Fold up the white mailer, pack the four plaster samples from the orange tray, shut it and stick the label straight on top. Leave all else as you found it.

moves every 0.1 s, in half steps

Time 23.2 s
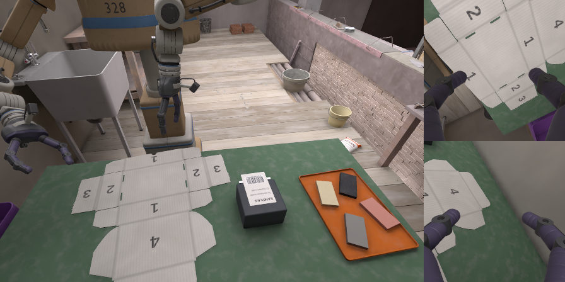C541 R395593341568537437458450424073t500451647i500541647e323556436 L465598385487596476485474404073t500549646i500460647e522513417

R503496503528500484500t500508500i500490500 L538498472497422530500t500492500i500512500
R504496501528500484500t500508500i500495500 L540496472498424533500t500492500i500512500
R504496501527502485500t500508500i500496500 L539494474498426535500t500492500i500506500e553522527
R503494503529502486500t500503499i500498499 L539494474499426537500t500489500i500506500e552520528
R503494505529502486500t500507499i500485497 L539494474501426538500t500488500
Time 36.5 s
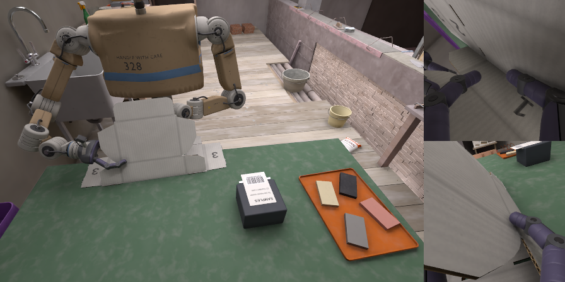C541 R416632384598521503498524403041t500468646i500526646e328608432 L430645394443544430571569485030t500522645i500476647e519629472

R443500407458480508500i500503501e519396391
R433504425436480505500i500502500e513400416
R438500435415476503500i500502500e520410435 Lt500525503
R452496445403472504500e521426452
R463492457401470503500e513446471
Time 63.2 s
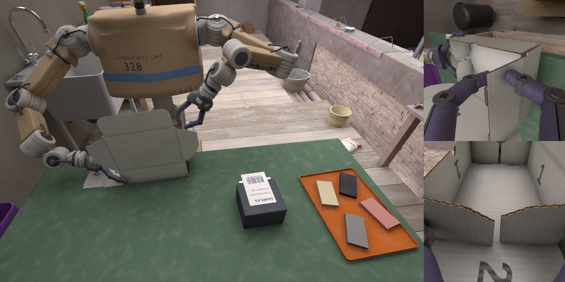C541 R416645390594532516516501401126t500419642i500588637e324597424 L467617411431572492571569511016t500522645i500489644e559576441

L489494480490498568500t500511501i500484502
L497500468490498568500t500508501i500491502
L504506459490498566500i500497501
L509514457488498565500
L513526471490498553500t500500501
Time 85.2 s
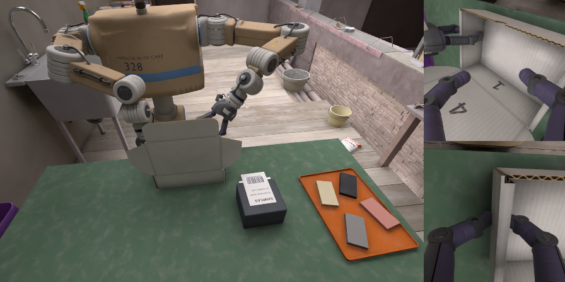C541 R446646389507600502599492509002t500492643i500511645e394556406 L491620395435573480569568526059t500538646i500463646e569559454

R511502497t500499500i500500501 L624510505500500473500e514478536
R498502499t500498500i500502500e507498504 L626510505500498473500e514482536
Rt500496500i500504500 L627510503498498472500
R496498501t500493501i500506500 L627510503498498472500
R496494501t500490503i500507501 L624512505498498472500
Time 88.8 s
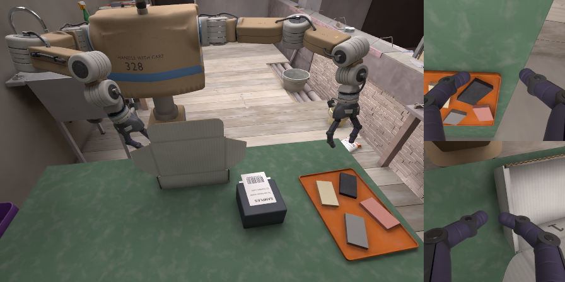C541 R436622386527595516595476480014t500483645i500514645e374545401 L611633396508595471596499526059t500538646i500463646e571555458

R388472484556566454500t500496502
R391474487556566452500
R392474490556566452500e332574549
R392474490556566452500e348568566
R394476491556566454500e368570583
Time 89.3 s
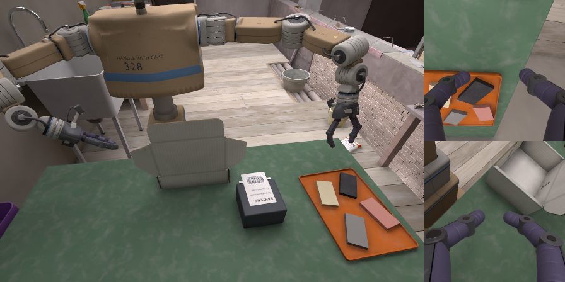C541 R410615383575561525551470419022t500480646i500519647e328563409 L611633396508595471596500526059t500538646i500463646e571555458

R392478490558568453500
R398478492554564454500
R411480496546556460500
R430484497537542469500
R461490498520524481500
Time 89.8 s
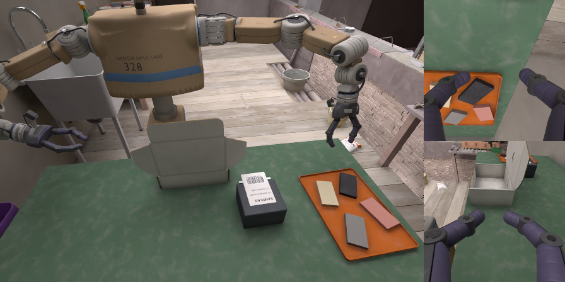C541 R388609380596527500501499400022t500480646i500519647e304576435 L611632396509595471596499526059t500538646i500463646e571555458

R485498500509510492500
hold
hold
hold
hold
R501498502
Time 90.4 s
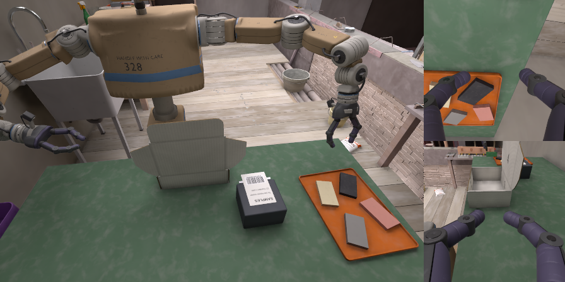C541 R388609380597525499499501400022t500480646i500519647e302577437 L611633396509595471596499526059t500538646i500463646e571555457

hold
R501498502
hold
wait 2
R499494502 L497492503
R499480502e507496496 L497480503e497490491
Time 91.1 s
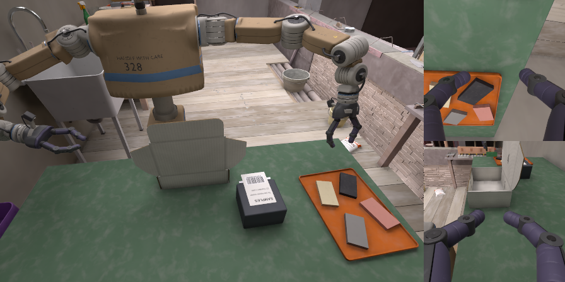C541 R389609380597525499499501400022t500480646i500519647e303577437 L611632396509595471596499526059t500538646i500463646e571555458

R498462501e511488497 L498462501e493476488
R498448501e511478497 L498448501e492466485
R499446504e512478495 L497444503e492464485
R499450504e512476495 L497448503e493464488
R499454502e512474495 L497452503e493464488
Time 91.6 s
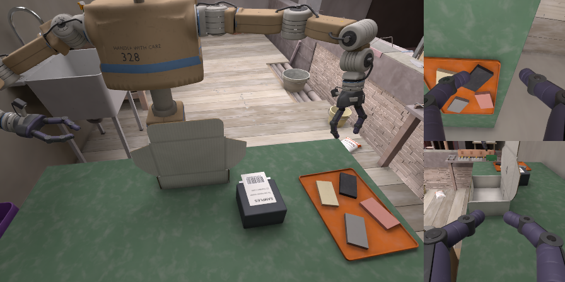C541 R388597380597525499499501400022t500480646i500519647e305572437 L611621396508595471596499526059t500538646i500463646e570547456

R499456502e512474493 L497456503e493466488
R499468504e514478494 L497468503e493470488
R498482501e514490494 L497482503e493482488
Re511502493
R499498502
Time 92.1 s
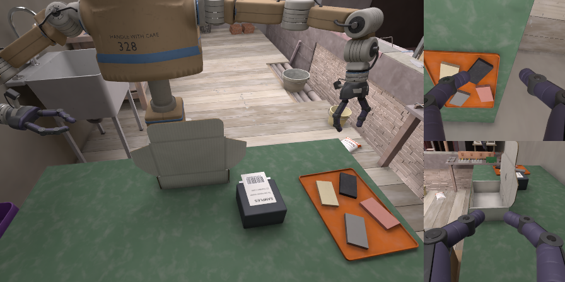C541 R388591380597525499499501400022t500480646i500519647e307568436 L611615396508595471596499526059t500538646i500463646e569541455

hold
hold
hold
B498504494
B495512484
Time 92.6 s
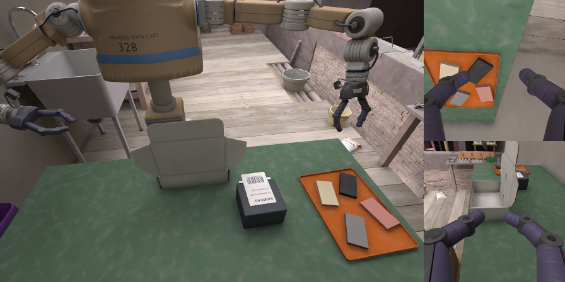C541 R388591380597525498498501400022t500480646i500519647e307568437 L611614395509595471597499526059t500538646i500463646e569541455

B491522470
B488531458
B485539448
B483545439
B482551432
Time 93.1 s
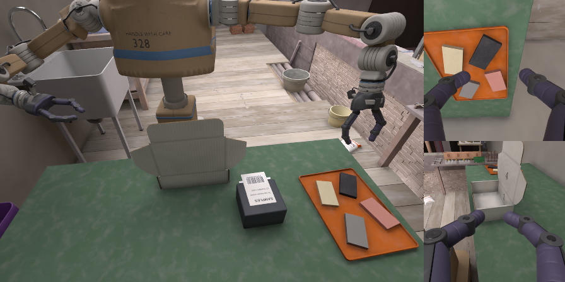C541 R388591396595525483482501402022t500480646i500519647e318568465 L611614376504595470599499510059t500538646i500463646e579541441

B481554427
B480555425
B479557423
B480555426
B481551432
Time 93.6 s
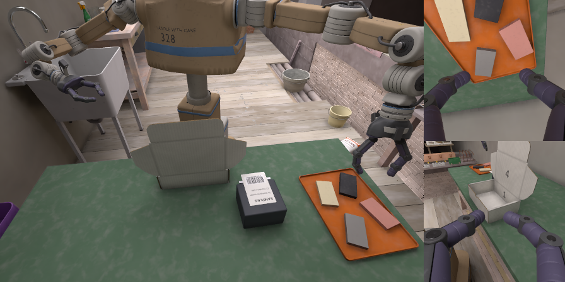C541 R395590423587525458456500410022t500480646i500519647e345568508 L604614344495595470599499483059t500538646i500463646e591541414

B483545440
B486538449
B489530459
B492520472
B495511486
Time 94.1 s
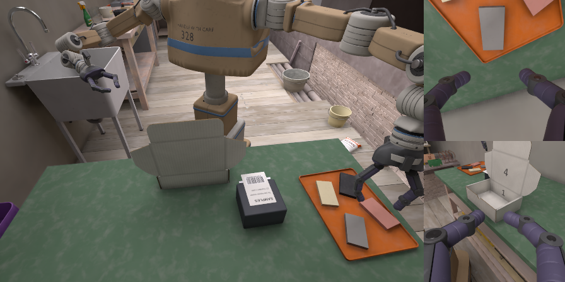C541 R403591437579525444442501419022t500480646i500519647e368568530 L595615323490595471594500467059t500538646i500463646e593541396

hold
hold
hold
hold
L501502504t500501500i500499500
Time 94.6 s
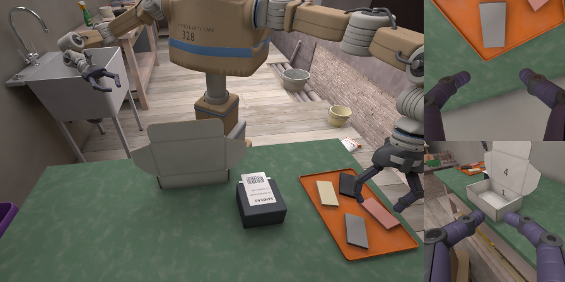C541 R403591438578525443441501419022t500480646i500519647e369568531 L594614323490595471594499466059t500538646i500463646e594541395

L501526504
L499554504
L498584506
L500602506
L500616506499500502500
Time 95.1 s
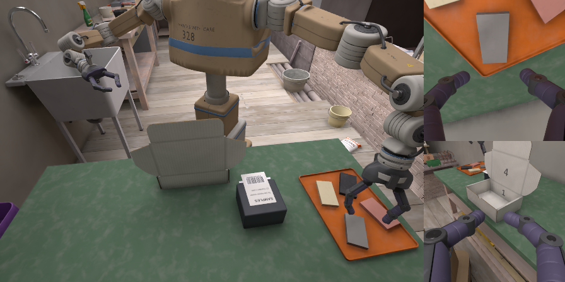C541 R403591438578525443441501419022t500480646i500519647e369568531 L594631323490595472594500466060t500539646i500462646e591550394

L501610504t500495500i500505500
L499572502
L499528502t500495500i500505500
L501508504498500499500t500495500i500505500
L501502504t500495500i500505500
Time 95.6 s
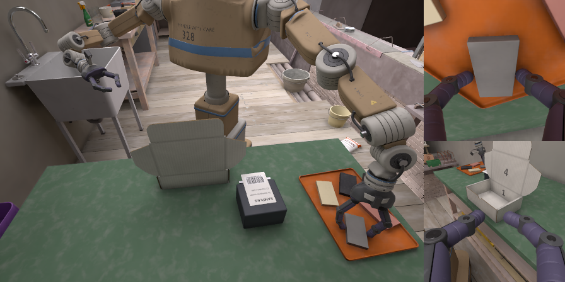C541 R403591438578525443441500419022t500480646i500519647e369568531 L594648323489595471594500466051t500534646i500467646e581561393

L501504504t500495500
Lt500495500i500505500
Lt500495500
L501502504t500498500i500503500e508496500
L501494504t500494498i500510498e518486501
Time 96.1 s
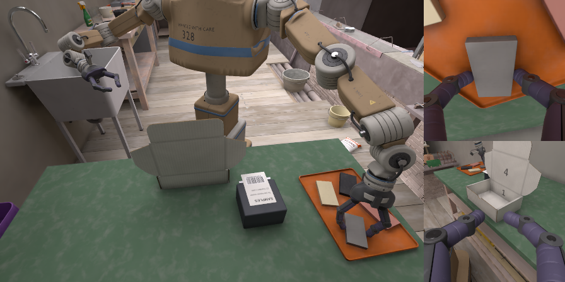C541 R403591438578525443441501419022t500480646i500519647e369568531 L594648323490595471594500466047t500531646i500468646e581561393

L501480504t500490497i500516496
L501446504t500489497i500517496
L499420504t500488497i500517496
L498438508
R499498504 L498470508
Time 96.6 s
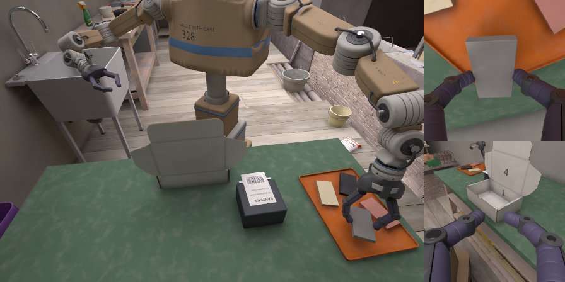C541 R403591438578525443441500419022t500480646i500519647e369568531 L595637323490595471594500466043t500530646i500469646e591551395

hold
hold
hold
hold
hold
L501494502
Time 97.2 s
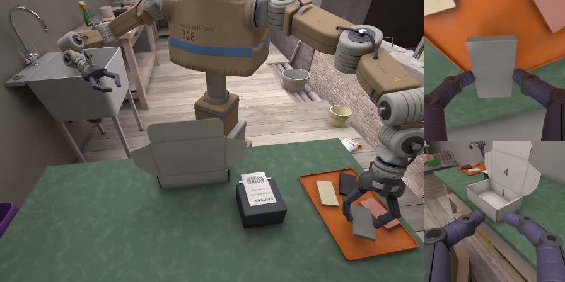C541 R403591438578525443441501419022t500480646i500519647e369568531 L595636323490595471594500466043t500529646i500469646e592551395

hold
hold
hold
L490448512
L478410525500498500500
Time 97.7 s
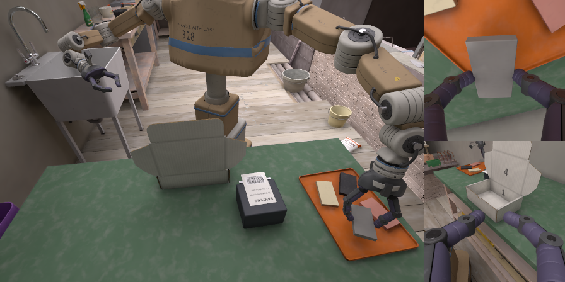C541 R403591438578525443441501419022t500480646i500519647e369568531 L594633323490595471594500466043t500529646i500469646e593549396

L458422548500494500500
L437466569500492500500
L422488583500492500500
L414494591499492502500
L411498594501490502500
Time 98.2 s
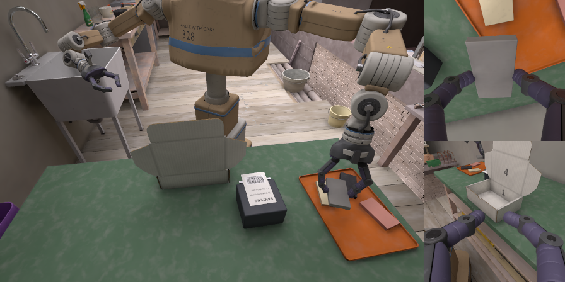C541 R403591438578525443441501419022t500480646i500519647e369568531 L578623340492595470596499472043t500529646i500469646e609544407

L411498594501490502500
L409498593502490501500
L411498592502490501500
L411500594502490501500
L410500596502490501500e441504453
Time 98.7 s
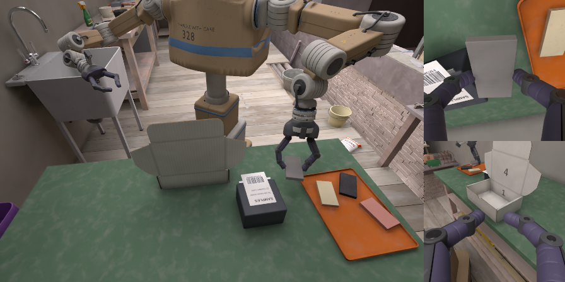C541 R403591438578525443441501419022t500480646i500519647e369568531 L555623364495595469598499481043t500529646i500469646e606545404

L409498593502490501500e418488439
L409498591502490501500e393470432
L408498587502490501500e364458433
L401498583502490501500e330446440
L396498566502488501500e312436463
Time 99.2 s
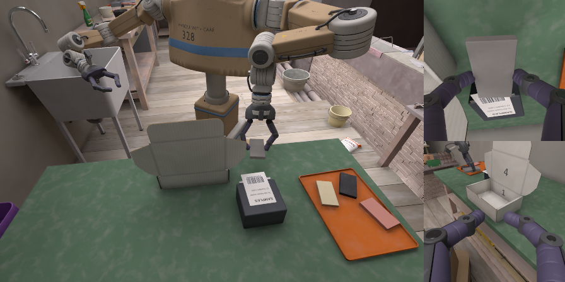C541 R403591438578525443441501419022t500480646i500519647e369568531 L531624386497595469599500490043t500529646i500469646e576538388

L387498549502488501500e313434491
L381498526501488498500e326440516
L379496507500488500500e360460528
L376496494501490502500e392486532
L376498487501490502500
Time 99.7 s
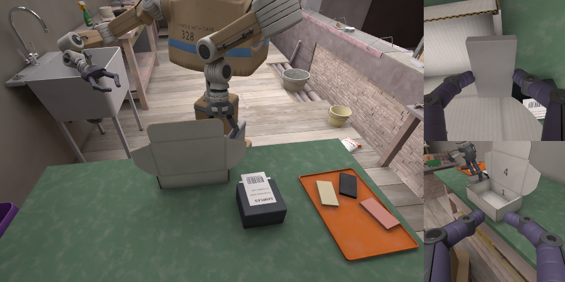C541 R402591438578525443441501419022t500480646i500519647e369568531 L500624391501595469600499501043t500529646i500469646e535526391

L377498485501490502500
L379498486499492502500
L395520489499494502500
L417554491499494502500
L448588492
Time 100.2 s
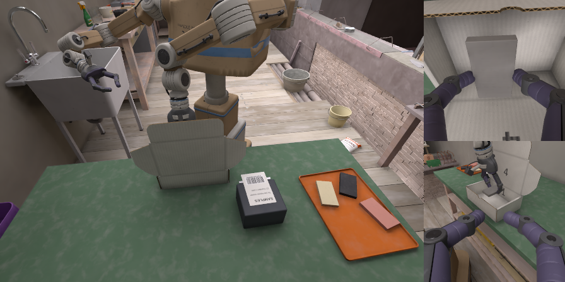C541 R402591438578525443441501419022t500480646i500519647e369569531 L470629388504595470600499509043t500529646i500469646e512534402

L482608497
L502592499e490582514
L508552500e498556506
L508520502
L506506502
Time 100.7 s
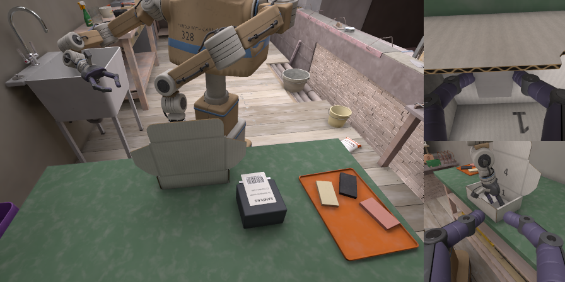C541 R403591438578525443441501419022t500480646i500519647e369569531 L467648387503595470600500509043t500529646i500469646e509550406

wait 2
Lt500490498i500515497
L504500501t500495499i500507499
Lt500501500i500499500
L504492501t500503500i500497500
L504466501t500504500i500496500
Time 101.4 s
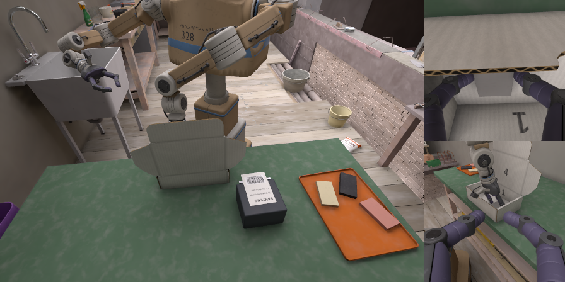C541 R402591438578525443441501419022t500480646i500519647e369568531 L467647387503595469600500509048t500532646i500467646e509550406

L506434500500498500500t500506500i500495500
L512406502i500497500
Re500500494 L524394503t500505500i500496500e520418483
L561416504500496500500e542414473
L602452508501492498500e564438463
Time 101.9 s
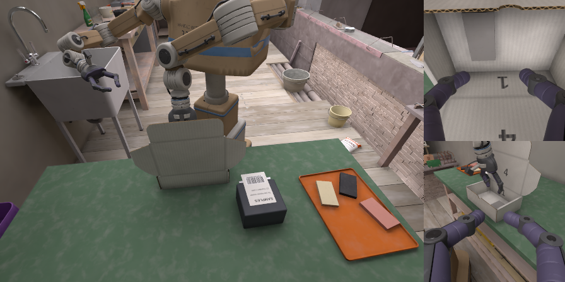C541 R402591438578525443441501419022t500480646i500519647e369568531 L476626388503595469599501511060t500539646i500462646e516532400

L624482511501492498500e575462460
L631492511501492498500e578466465
L629494508501490498500e578472470
L630496506501490498500e587484470
L627496495501492498500e596492473
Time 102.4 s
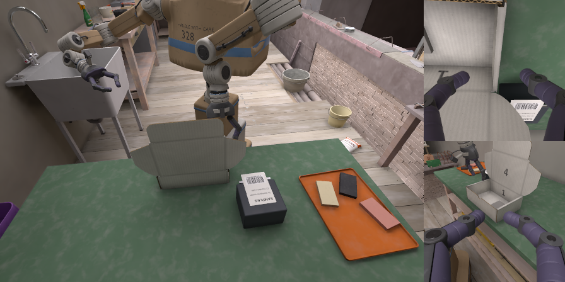C541 R402591438578525443441501419022t500480646i500519647e369568531 L508624390505595469598501518061t500539646i500462646e537524391

L629496483501490498500e611494478
L623496469501490498500e626504484
L620498457501490498500
L614498449501492498500
L611496444500492500500
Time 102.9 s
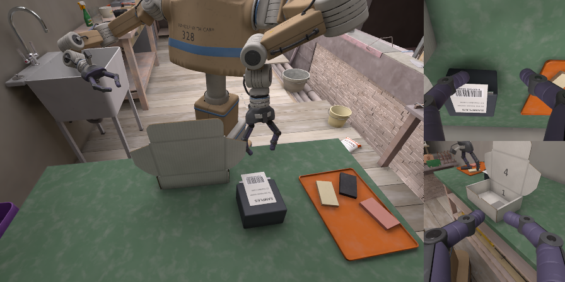C541 R403591438578525443441501419022t500480646i500519647e369569531 L539624380508595471597500526061t500539646i500462646e571525389

L612496442500492500500
L612498440500492500500
L612498440499492498500
L611496440499490498500
L611496440498490499500e576538553
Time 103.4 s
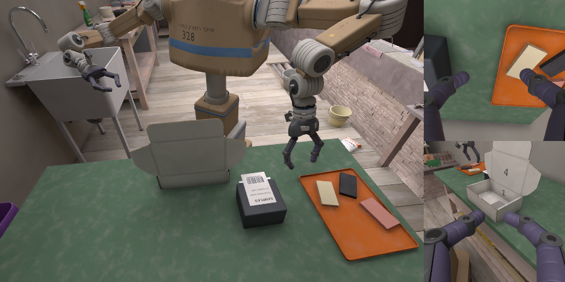C541 R403591438578525443441501419022t500480646i500519647e369569531 L567624364510595472594500533061t500539646i500462646e602532401

L610496442498492499500e559538545
L614496443499492498500
L611496440499492498500
L609496437498492499500
L606494440498492499500
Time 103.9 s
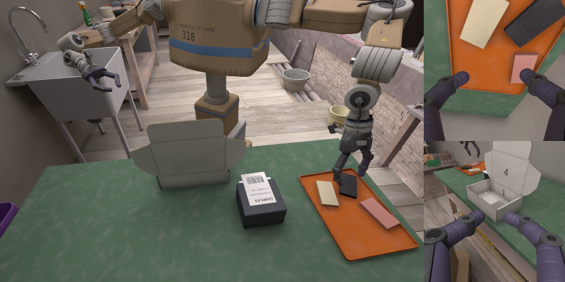C541 R403591438578525443441501419022t500480646i500519647e369568531 L597624348511596473592500540061t500539646i500462646e613539411

L606494440497492497500
L601502443497492497500
L574538456
L546570472499496498500
L521556487
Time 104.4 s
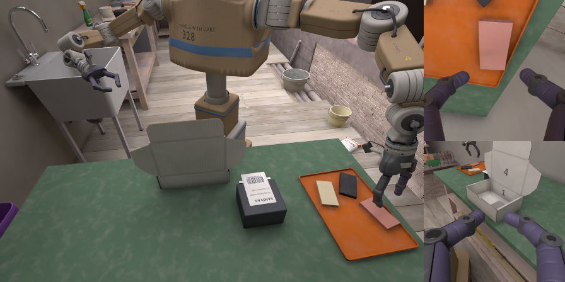C541 R403591438578525443441501419022t500480646i500519647e369568531 L617633337514595474589499545061t500539646i500462646e608541405

L503520497498500499500
hold
L495496503
L494504500498502499500t500499500i500502500
L483542495496512505500i500500501
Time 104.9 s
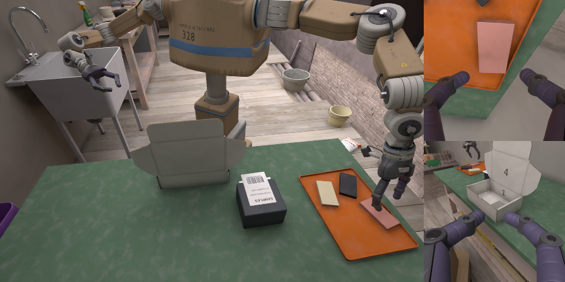C541 R403591438578525443441501419022t500480646i500519647e369568531 L617635336513595472590500544060t500539646i500462646e607542404

L472576489495520509500
L467564490498518508500
L469522493
L478496497
L489494501501500498500
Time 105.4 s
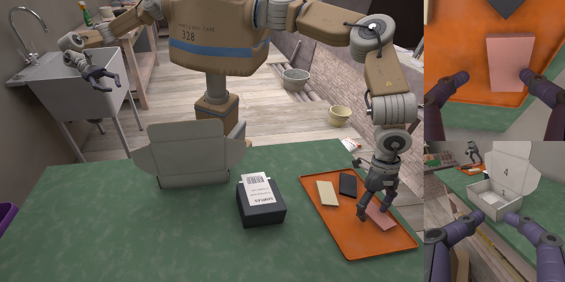C541 R403591438578525443441501419022t500480646i500519647e369568531 L610645334507595470594504535060t500539646i500461647e602547401

L509498505502500494500
L520504510502500492500t500495500i500505499
L518510510
L508514507t500495501i500505500
L501514504t500496501i500505500
